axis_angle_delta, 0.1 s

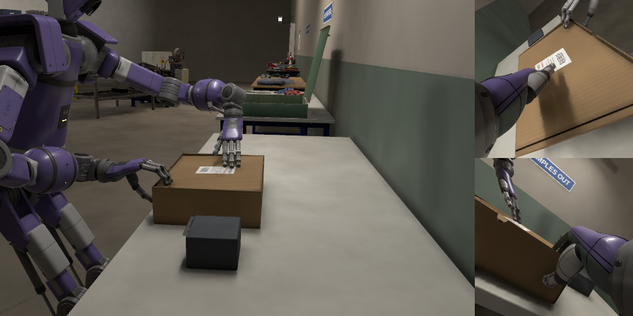R 373 -141 881, 73 1 -69, 69 0 73, 60, tips 15 9 125, 21 85 125, 4 85 125, -13 85 122. L 537 119 903, 0 11 -99, -10 99 11, 27, tips 55 -104 74, 25 -138 103, 4 -153 101, -17 -141 103. Base. Camera 685 -1187 1251, -9 96 -25, 100 9 1

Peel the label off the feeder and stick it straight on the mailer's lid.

right position: 0.0 -0.1 -0.4; rotation: 0.17 0.97 -0.16 0.9; gripper: 4.5; thumb: 0.0 0.0 0.0; index: 0.0 -0.1 0.0; middle: 0.0 -1.0 -0.1; ring: 0.0 -0.1 0.0
left position: -1.1 0.4 -0.7; rotation: 0.93 0.37 -0.01 2.0; gripper: 1.2; thumb: 0.0 0.0 0.0; index: 0.0 0.2 0.2; middle: 0.1 0.6 0.7; ring: 0.1 0.2 0.2
base: 0.0 0.0 0.0
